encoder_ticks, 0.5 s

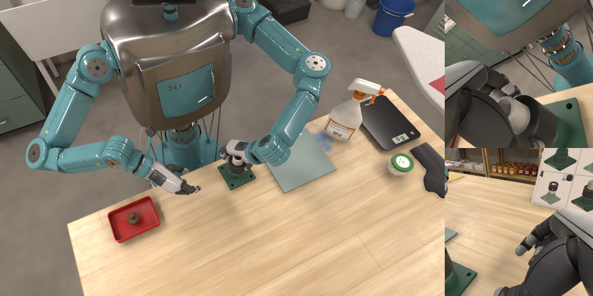R joints 35 51 -25 132 62 -64 62, 443 -128 136, -7 66 -75, 99 11 1, 32, tips 15 14 124, 15 79 126, 7 44 74. L joints 94 17 -92 78 124 -87 -93, 429 37 80, 0 -1 -100, 88 47 0, 50, tips 15 -13 125, 21 -79 125, 4 -79 125. Torso joints 280. Base. Camera 834 -241 963, -46 25 -85, 47 88 1
2448,2630,1764,3555,2749,1316,2754,32,15,14,124,15,79,126,7,44,74,3120,2246,1002,2939,3458,1055,985,50,15,-13,125,21,-79,125,4,-79,125,280,0,0,2048

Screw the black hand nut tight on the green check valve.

2448,2630,1764,3555,2749,1317,2754,32,15,14,124,15,79,126,7,44,74,3179,2048,902,2828,3360,782,398,36,17,-49,115,20,-55,120,5,-67,122,280,0,0,2048
